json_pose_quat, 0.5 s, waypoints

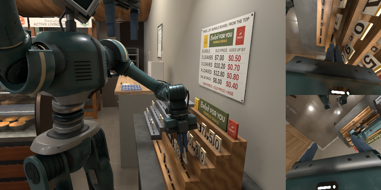R 301 -81 1343, 0 0 -100, 0 100 0, 110. L 445 83 948, 17 -3 -98, 86 50 14, 5. Base. Camera 571 -542 1288, -41 89 -22, 91 42 0
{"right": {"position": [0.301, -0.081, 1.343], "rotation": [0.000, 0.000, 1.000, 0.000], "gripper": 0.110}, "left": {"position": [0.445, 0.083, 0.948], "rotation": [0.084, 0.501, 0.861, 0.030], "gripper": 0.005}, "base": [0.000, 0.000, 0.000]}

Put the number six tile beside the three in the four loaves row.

{"right": {"rotation": [0.000, 0.000, 1.000, 0.001]}, "left": {"position": [0.445, 0.083, 0.942], "rotation": [0.084, 0.500, 0.861, 0.030], "gripper": 0.000}}
